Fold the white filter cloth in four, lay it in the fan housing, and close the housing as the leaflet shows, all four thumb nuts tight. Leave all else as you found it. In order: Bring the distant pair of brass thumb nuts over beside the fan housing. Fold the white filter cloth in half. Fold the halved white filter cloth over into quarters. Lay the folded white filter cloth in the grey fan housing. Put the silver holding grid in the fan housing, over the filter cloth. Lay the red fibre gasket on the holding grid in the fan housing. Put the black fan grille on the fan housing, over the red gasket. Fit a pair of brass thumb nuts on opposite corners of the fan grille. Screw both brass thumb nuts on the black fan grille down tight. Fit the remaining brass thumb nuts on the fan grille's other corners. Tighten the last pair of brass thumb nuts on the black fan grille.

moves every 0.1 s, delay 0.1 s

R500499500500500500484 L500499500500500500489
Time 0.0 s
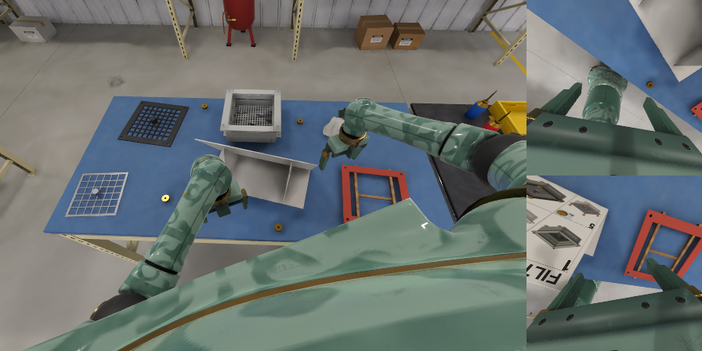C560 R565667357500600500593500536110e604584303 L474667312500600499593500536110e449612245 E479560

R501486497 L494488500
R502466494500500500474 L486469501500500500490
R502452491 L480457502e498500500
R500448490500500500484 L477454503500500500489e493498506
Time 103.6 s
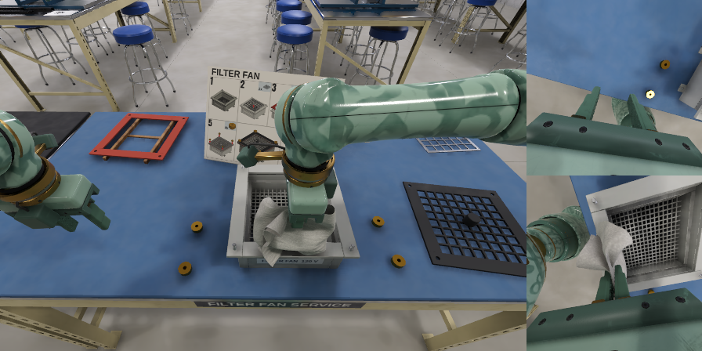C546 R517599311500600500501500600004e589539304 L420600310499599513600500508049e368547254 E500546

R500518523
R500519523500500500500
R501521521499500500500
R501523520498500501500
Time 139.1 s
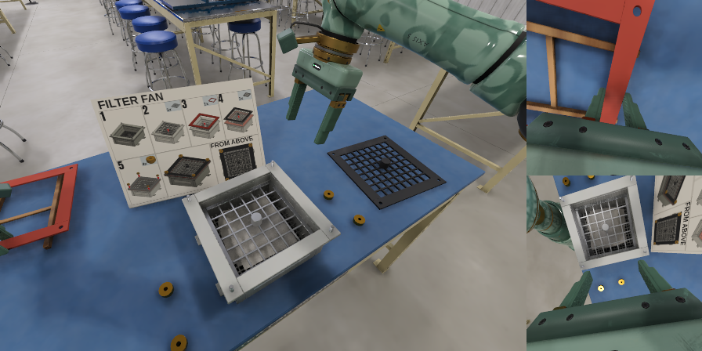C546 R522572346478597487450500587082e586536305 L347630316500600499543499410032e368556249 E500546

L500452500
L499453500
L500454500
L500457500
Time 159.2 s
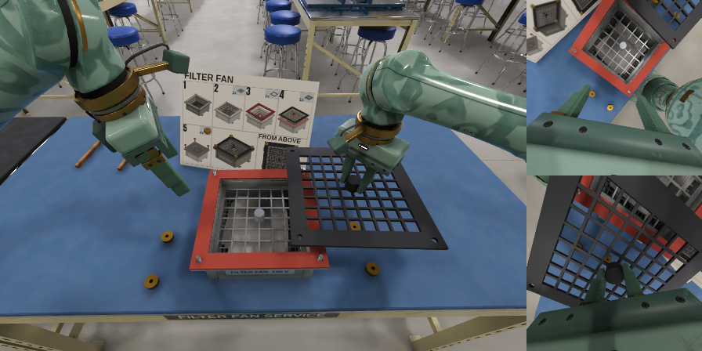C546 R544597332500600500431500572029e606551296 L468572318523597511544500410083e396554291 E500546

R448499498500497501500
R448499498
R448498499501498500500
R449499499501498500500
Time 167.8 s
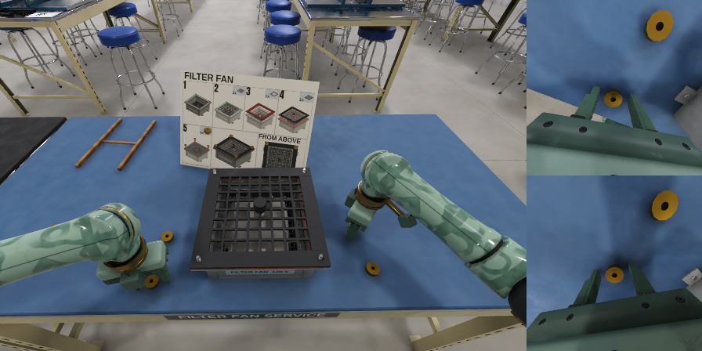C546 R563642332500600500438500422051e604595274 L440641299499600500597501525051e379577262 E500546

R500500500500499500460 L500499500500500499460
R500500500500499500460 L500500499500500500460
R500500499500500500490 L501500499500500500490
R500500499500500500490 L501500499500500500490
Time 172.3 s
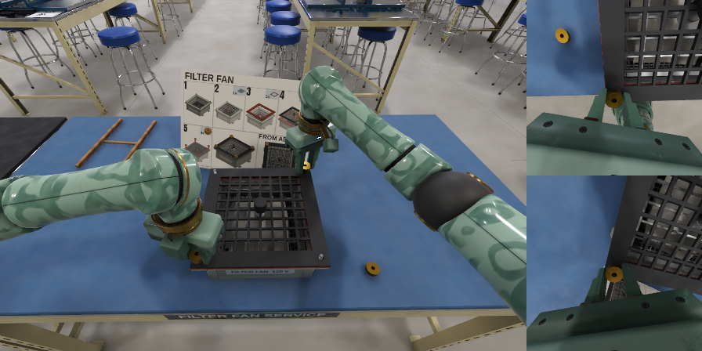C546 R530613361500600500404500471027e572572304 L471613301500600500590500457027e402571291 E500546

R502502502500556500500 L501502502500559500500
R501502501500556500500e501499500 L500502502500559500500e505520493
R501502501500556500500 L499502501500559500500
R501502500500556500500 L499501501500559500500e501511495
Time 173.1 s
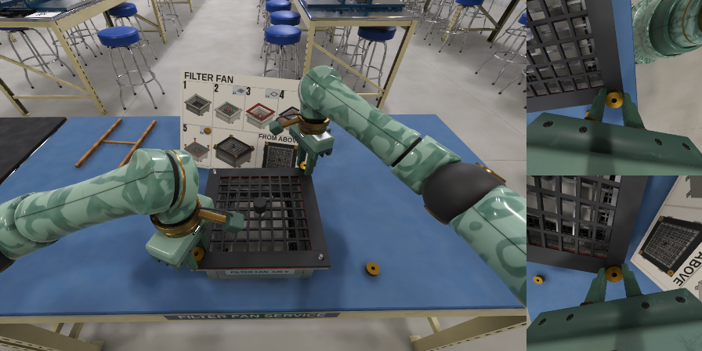C546 R530613360500600500476500597027e574569304 L471613300500600500445500416027e403579288 E500546

R503502498500556500500 L500501501500558500500e501502498
R502502498499556500500 L500501501500559500500e499501499
R502502498499556500500 L500501501501559500500e499501499
R502502498499556500500 L500501502501558500500
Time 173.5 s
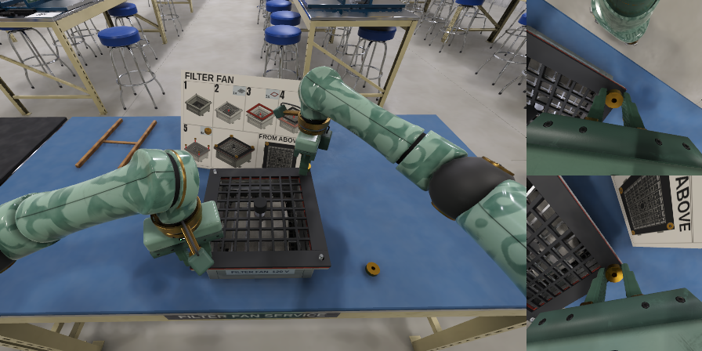C546 R530613360500600501553499585027e576566305 L471613300500600500401500486027e404579288 E500546

R502502498499556500500 L500501502500558500500e500503498
R502502498499556500500 L500501502501559500500e499499500
R501502498500556500500 L500501502501559500500e499500500
R501501498500556500500 L500500502500559500500e500501499
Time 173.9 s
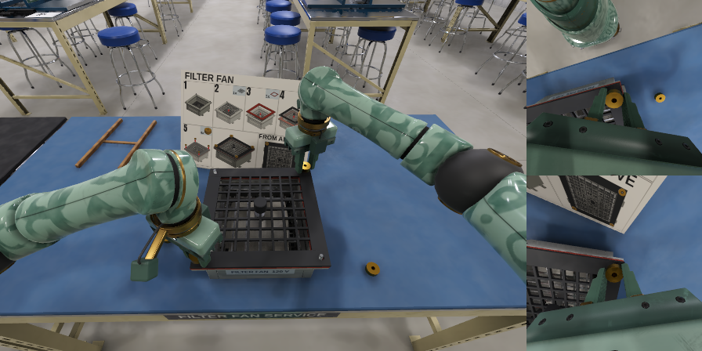C546 R530613360500600501598500520027e577563305 L471613300500600500424500565027e403579288 E500546

R501499498499556501500 L501498502500558500500e500500500
R501497498499556501500 L501496502501558500500e500497502
R501495498500556501500 L501494502501559500500e501498502
R501493498500552500500 L501492501500555499500e500497502
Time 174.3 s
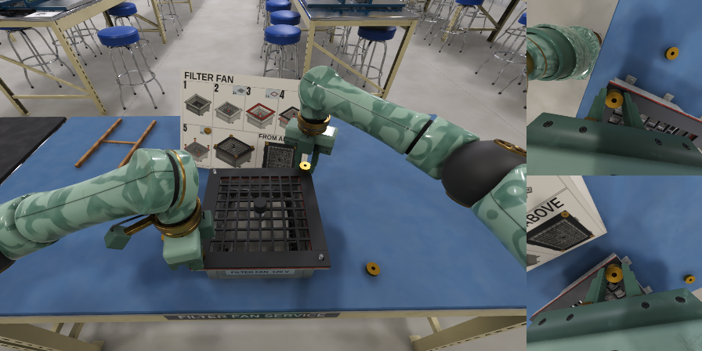C546 R530613360500600500582500443027e578560305 L471613300500600499498501600027e404579287 E500546

R501493498500533500500 L501492501501535499500e500496502
R501493498500513500500 L501493501501514500500
hold
hold
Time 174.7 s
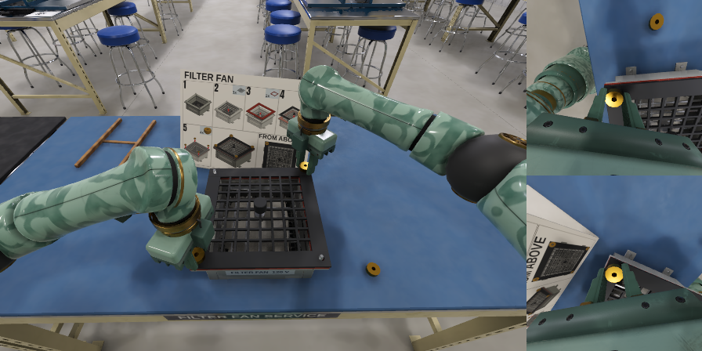C546 R530613360500600500562500421027e578558306 L471612300500600499529501596028e404579287 E500546

R501497499500476500517 L501498500501475500517
R502500500500451500500 L502501499501450500500
R502501500500440500500 L501502499500439500500e495487504
R500502500499439500500 L500501500500439500500
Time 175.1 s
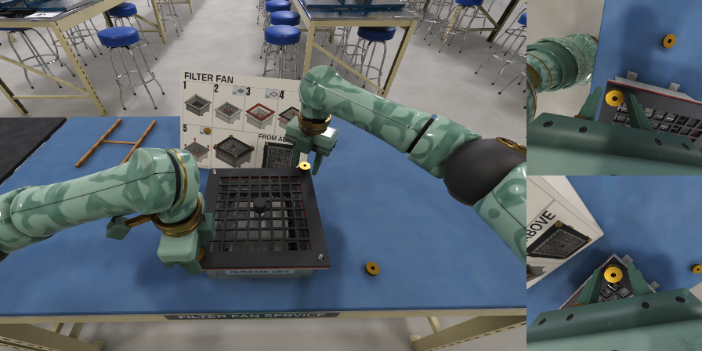C546 R530613360500600500594500466044e577561306 L471613300500600500473500596045e402575289 E500546

R500501500500439499500 L500500500500439500500
R500500499500440500500 L500499499501439500500e496484504
R500499499500440500500 L500499499501439500500
R500499500500440500500 L500500499500439500500
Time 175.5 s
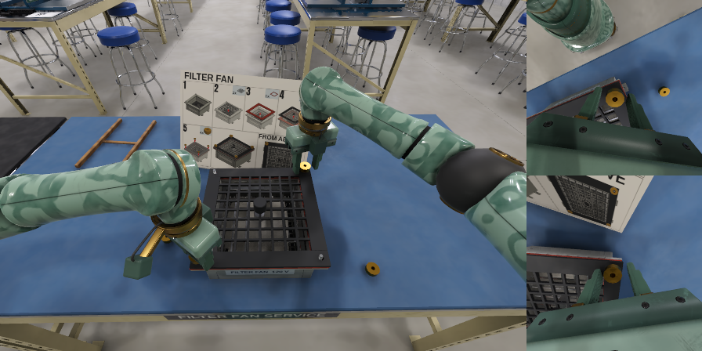C546 R530613360500600500586500552044e576564305 L471613301500600501408500539045e400568291 E500546

R500500500500439499500 L499500499500439500500
R500500499500439499500 L499499499500439500500e498488503
R500499499500440500500 L500499499500439500500
R500499499500440500500 L500500499500439500500
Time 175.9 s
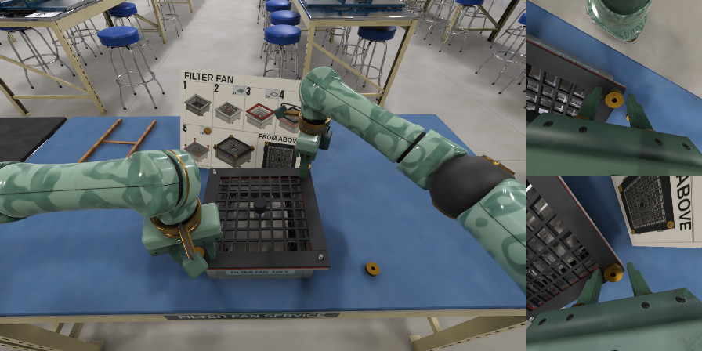C546 R530613360500600500514500599044e575567304 L471613300500600500412500452045e400562293 E500546

R500500500500439500500 L500499500500439500500
R500500500500439500500 L500499500500439500500
R500499499500440500500 L500499500500439500500e500489502
R500499499501440499500 L500500499500439500500
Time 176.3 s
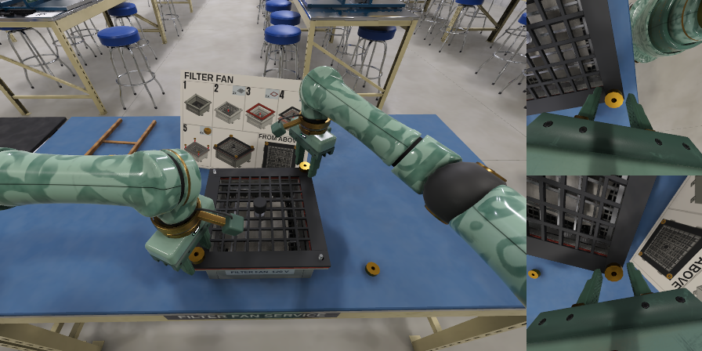C546 R530613360500600499432500573044e573569304 L471613300500600500482500402045e400556294 E500546

R499499500501439500500 L500500499500439500500
R500500500500439500500 L500499499500439500500
R500500499500439499500 L500499499500439500500
R500499499500440500500 L500500499500439500500
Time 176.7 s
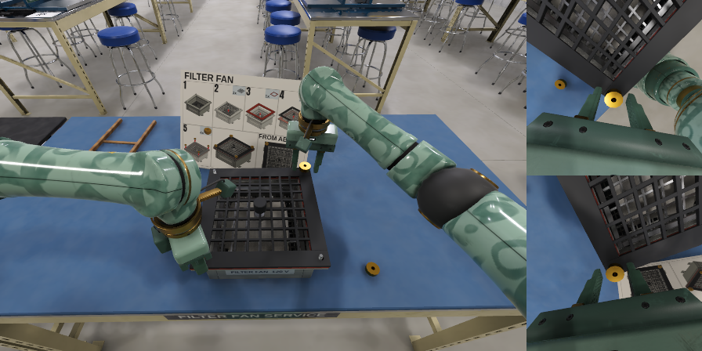C546 R530614360500600500400500494044e572572303 L471613300500600500566500425045e400550295 E500546

R500499500500440500500 L500500499500439500500e502489502
R500500500500439500500 L500499500500438500500
R500500500500439500500 L500499499500439500500
R500499499500448500460 L500499499500447500460
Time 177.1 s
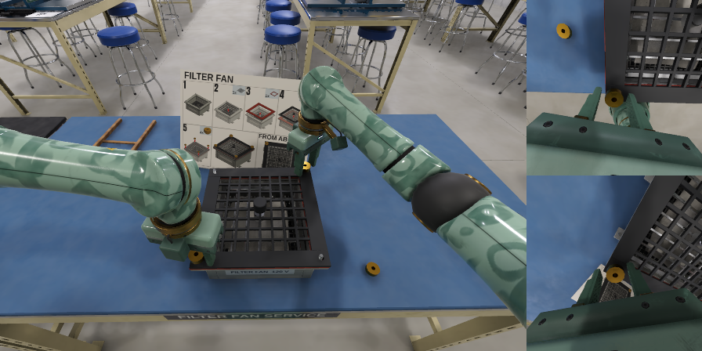C546 R530613360500600500442500418044e570573302 L471613300500600500600500505045e401544296 E500546

R500499499500489500460 L500500499500489500460
R500499499500533500462e500500500 L500500500500533500460e499510499
R501499501501557500500 L500500500499557500490
R501499501501562500500 L500500500499561500490
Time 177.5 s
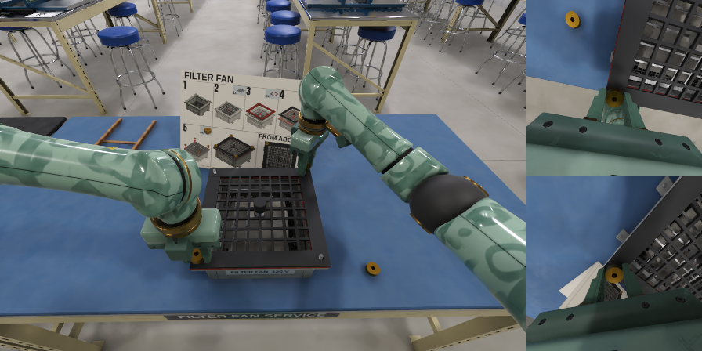C546 R530613360500600500425499434029e571574303 L471613300500600500598500480029e401545296 E500546

R501500501500563500500 L501500500500562500490
R501500501500563500500 L501500500500562499500e498517497
R501500501500563500500 L501500500499561499500
R502500501500563500500 L502500500500561500500
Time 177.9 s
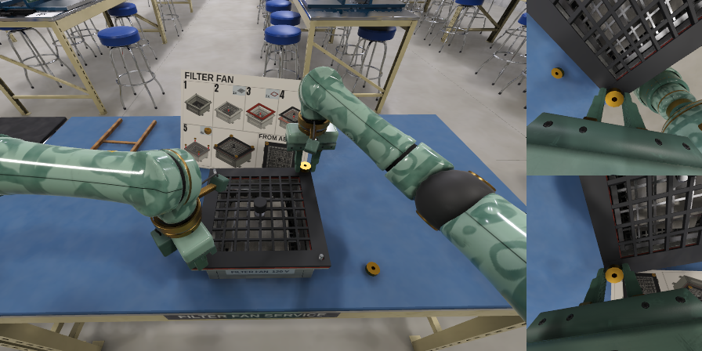C546 R530613360500600500402500518029e572571303 L471613301500600500546500411029e400552295 E500546

R502500501501563500500 L502500499500562500500
R502500501501563500500 L502500499499562499500
R502500501500563500500 L502500499499561499500e500516497
R502500501500563500500 L502500499499561500500
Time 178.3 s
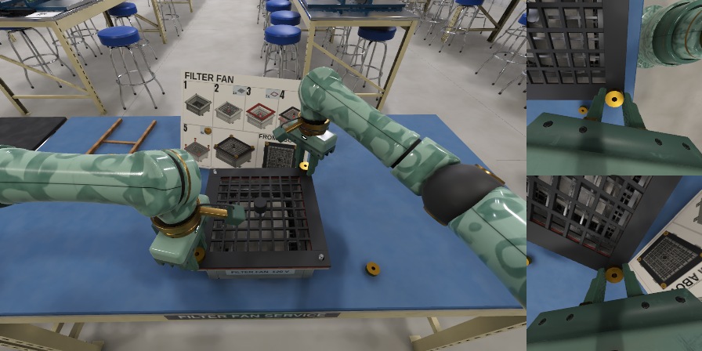C546 R530613360500600500453500588029e574569304 L471613301500600500459500409029e400557294 E500546

R502500501500563500500 L502499498500561500500
R503500500500563500500 L502500498500561499500e501516496
R503500500500563500500 L502499498499562500500
R503500500500562499500e501496500 L502499498499562500500
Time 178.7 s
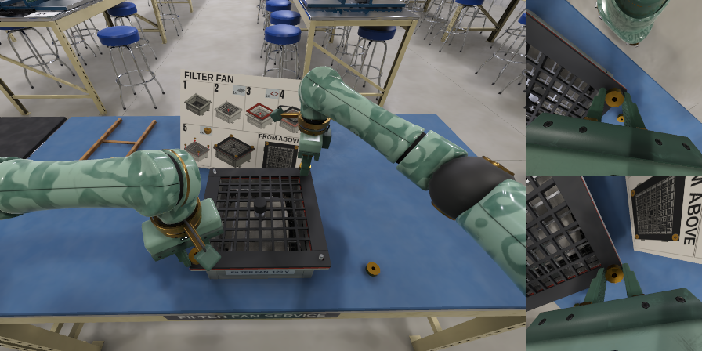C546 R529613360499600500539500592029e576566304 L471613301500600501403500475029e400562292 E500546

R503500500500563499500 L501499498499562499500
R503500500500563500500 L501499498499561499500e502519494
R503500500500563500500 L501499498500561500500
R503500499500563500500 L501499498500562500500
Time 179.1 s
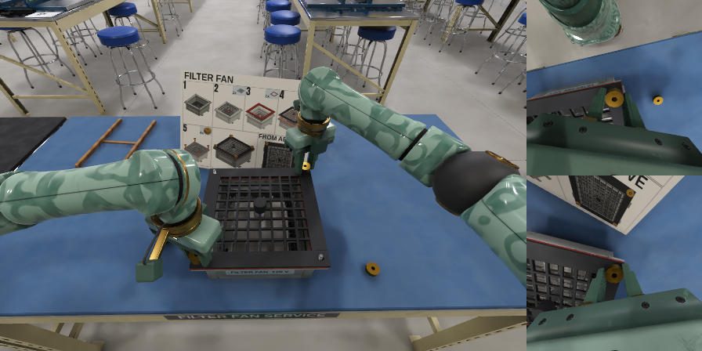C546 R530613360500600500596501527029e576564305 L471613301500600500420500560029e401570291 E500546

R502500499500563500500 L501500498500562500500
R502500499500563500500 L501499499500561500500e504519494
R502500499500563500500 L500499499499561500500
R502500499500558500500 L500499499499557499500
